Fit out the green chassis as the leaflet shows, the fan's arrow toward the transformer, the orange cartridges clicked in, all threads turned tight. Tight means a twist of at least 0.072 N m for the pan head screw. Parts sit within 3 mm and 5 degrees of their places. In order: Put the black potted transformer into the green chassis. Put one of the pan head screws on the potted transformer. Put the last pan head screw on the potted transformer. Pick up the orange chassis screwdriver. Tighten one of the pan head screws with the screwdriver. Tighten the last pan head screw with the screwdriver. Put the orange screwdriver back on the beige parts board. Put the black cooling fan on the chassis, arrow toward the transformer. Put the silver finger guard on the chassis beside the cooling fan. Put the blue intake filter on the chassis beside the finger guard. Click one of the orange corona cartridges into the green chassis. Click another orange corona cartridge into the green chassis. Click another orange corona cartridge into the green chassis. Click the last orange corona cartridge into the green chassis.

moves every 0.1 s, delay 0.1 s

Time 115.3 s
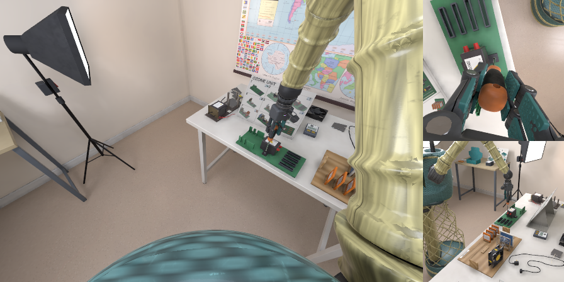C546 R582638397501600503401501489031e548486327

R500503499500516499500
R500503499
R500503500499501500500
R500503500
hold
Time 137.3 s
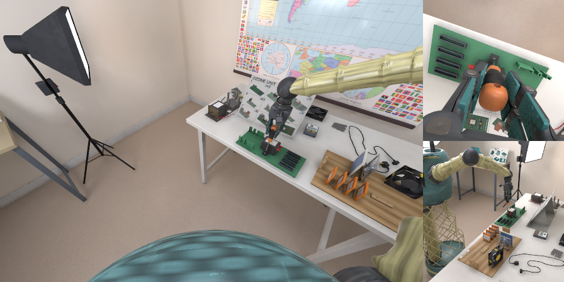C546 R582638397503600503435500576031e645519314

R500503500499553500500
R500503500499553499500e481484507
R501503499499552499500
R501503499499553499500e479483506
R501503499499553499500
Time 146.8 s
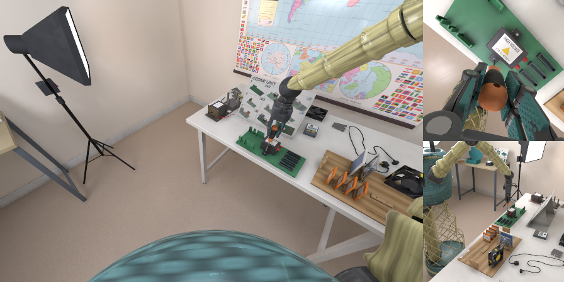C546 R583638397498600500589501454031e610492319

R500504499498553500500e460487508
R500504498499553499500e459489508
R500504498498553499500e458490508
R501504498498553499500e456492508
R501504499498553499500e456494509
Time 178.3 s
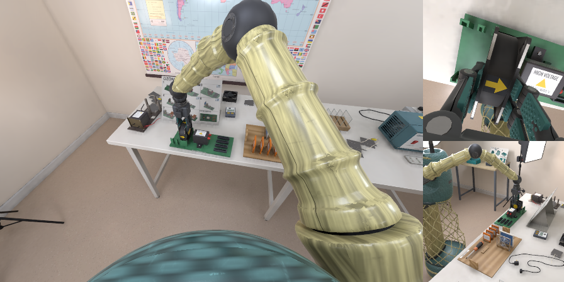C546 R465655426501600500597499477036e524526350

R500504500
R500504499
R500503499
R501502499
R500502500
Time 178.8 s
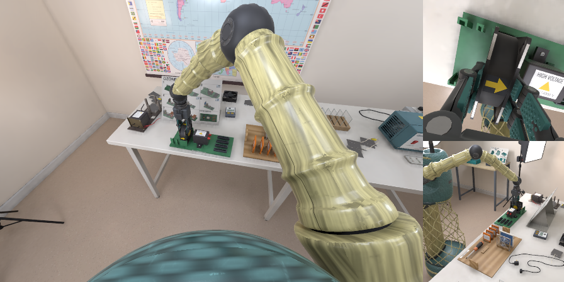C546 R465658426501600500597499477036e523527350

R500502500
R500498500
hold
hold
hold
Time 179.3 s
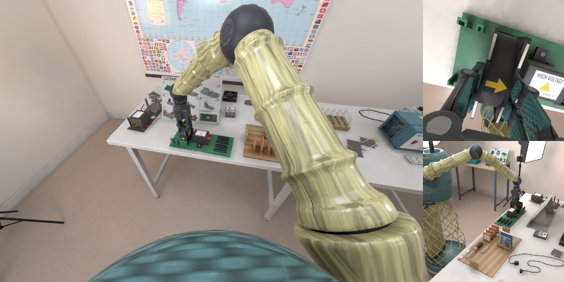C546 R465658426501600500597499477036e523527350

hold
hold
R500500499500500500511
hold
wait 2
R500500500
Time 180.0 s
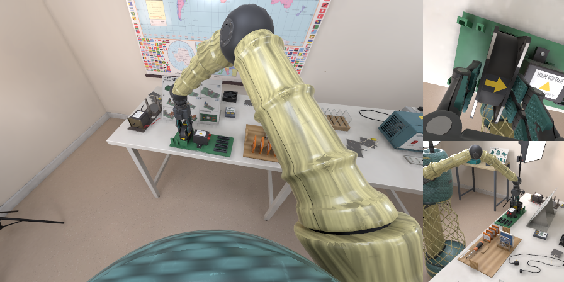C546 R465658426501600500597499477048e523527350

hold
R500499500
R500494500
R500486500
R501473499
R504462499
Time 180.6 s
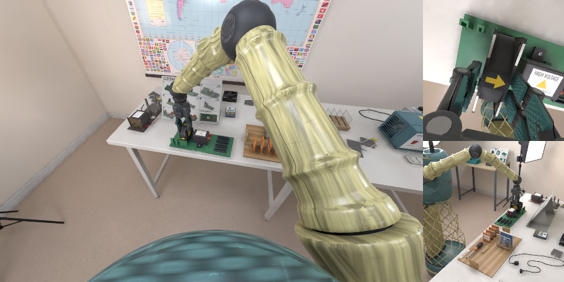C546 R466652426501600500597499477048e524523348

R517461501
R533469502499500500496
R547483503499500500500e536482498
R553495505e538488501
R554502504e537492502
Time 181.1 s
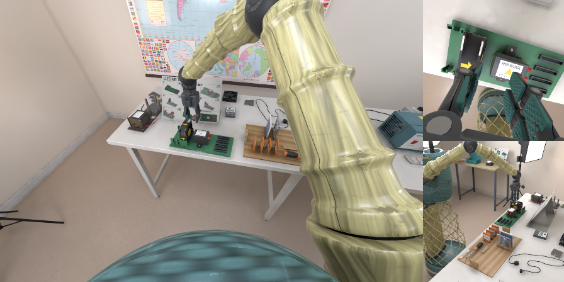C546 R484639428501600500597499477044e539512346

R554502504500500500496
R554502504
R555502504
R554502504
R554502504500500500496e536498499
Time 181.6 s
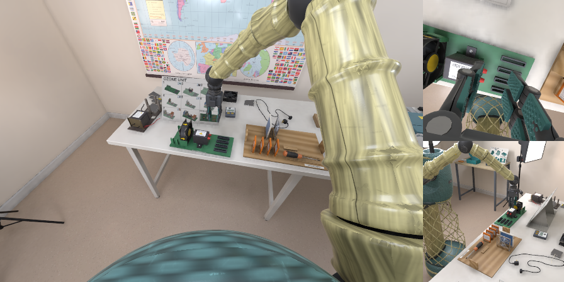C546 R514641430500600500597500477040e558509346

R554502504e538500498
R554502503e536500497
R554502503e534501497
R553501504500500499495e533502497
R554502504
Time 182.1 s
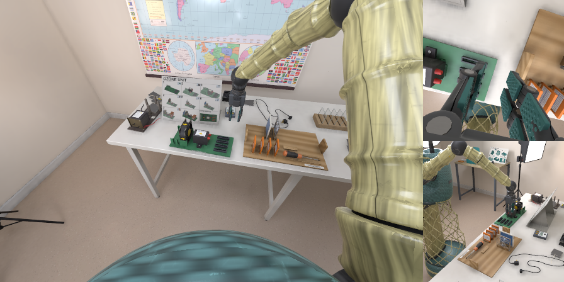C546 R544642432500600500597500477030e578509344

R554502504
R554502504500500500500
R555502504500500500496
R554502504e534508494
R554502504e534509494
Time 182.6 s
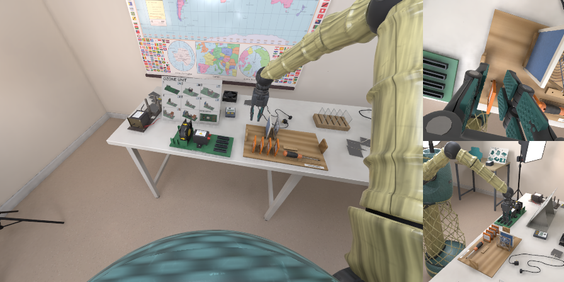C546 R574643434500600500597500478027e597512341

R553502504e531510494
R553502504500499500496
R550502503
R545501503
R533501502
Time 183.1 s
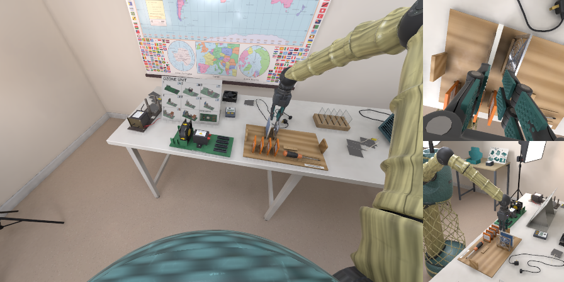C546 R602644436500600500598500478023e612518338

R520500502
R508499501
R501499500
hold
hold
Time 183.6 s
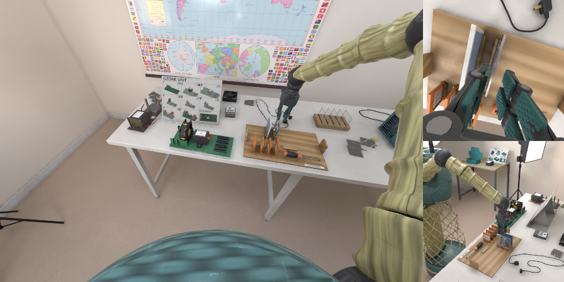C546 R608645437500600500598500478023e615519337

R499503500
R499507501
R499513501501500499500
R499517501e501510505
R499519500
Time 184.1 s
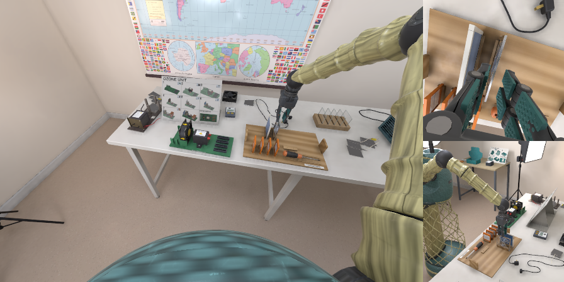C546 R608650437501600500598499478023e614522339

R499518501
R499515500
R499510500
R499506500
R499505499
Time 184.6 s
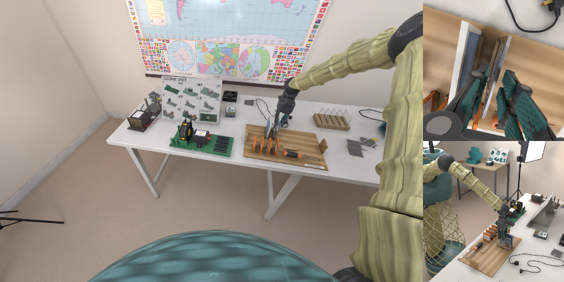C546 R608657438501600500598499478023e614526342

R499503499
hold
hold
R500499500500500500477
hold
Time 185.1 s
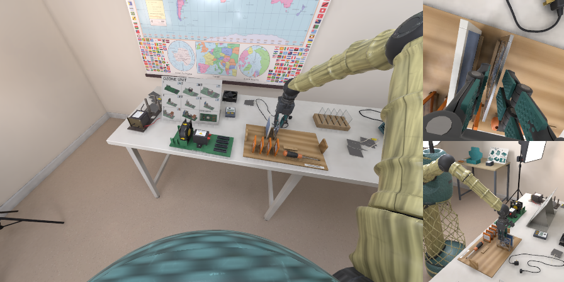C546 R608658437501600501598499478016e614526342

hold
hold
R499500499
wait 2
R499493500
R499484500
R499470500
